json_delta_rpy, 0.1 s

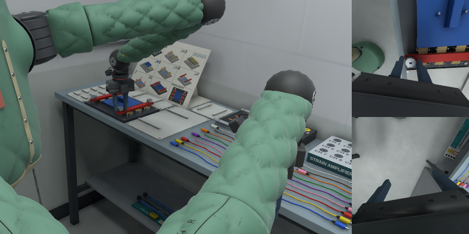R 721 -6 1072, 0 0 -100, 0 100 0, 110. L 144 805 875, 0 0 -100, 76 65 0, 33. Base. Camera 636 -672 1500, -15 91 -39, 98 19 5

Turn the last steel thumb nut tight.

{"left": {"grip": 0.11}}
